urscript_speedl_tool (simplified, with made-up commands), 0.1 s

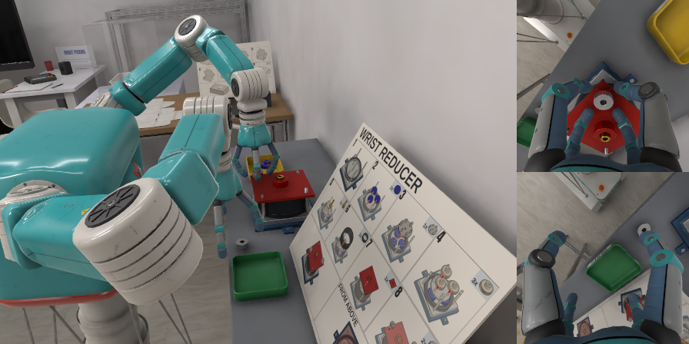R -96 400 602, -1 100 1, 100 1 8, 121, tips 0 -67 123, 67 0 123, 0 67 123, -67 0 124. L -35 416 871, 0 100 0, -6 0 100, 44, tips 0 29 123, 29 0 123, 0 -29 123, -29 0 123. Base. Camera 510, -3 43 90, 100 8 0

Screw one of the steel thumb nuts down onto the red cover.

right: speedl(in_tool([0.000, 0.000, 0.000, 0.00, 0.00, 0.00]), a=5)
right: rq_move(10)
right: set_thumb([0.000, 0.000, 0.000])
right: set_index([0.000, 0.000, 0.000])
right: set_middle([0.000, 0.000, 0.000])
right: set_ring([0.000, 0.000, 0.000])
left: speedl(in_tool([0.000, 0.000, 0.000, 0.00, 0.00, 0.00]), a=5)
left: rq_move(171)
left: set_thumb([0.000, -0.034, 0.005])
left: set_index([-0.044, 0.000, 0.000])
left: set_middle([0.000, 0.036, 0.005])
left: set_ring([0.046, 0.000, 0.006])
set_base([0.000, 0.000, 0.00])
